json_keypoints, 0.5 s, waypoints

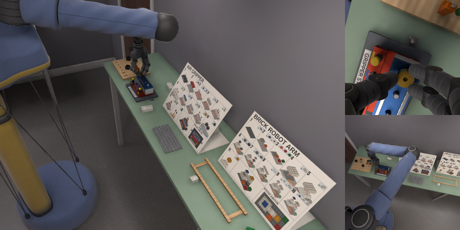R 676 -180 101, 0 -1 -100, 100 2 0, 14, tips 0 -18 176, 15 18 178, -15 18 178. Base. Camera -207 -1364 1004, 54 54 -65, 73 -69 4
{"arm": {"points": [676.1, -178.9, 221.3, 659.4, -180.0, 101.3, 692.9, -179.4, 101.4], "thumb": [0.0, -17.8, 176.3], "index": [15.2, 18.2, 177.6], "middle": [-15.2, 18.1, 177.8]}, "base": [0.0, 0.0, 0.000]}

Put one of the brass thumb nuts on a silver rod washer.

{"arm": {"points": [675.9, -179.2, 221.8, 656.0, -178.5, 101.9, 695.6, -181.1, 101.8], "thumb": [0.0, -21.8, 176.7], "index": [15.2, 22.3, 177.8], "middle": [-15.2, 21.9, 178.1]}}
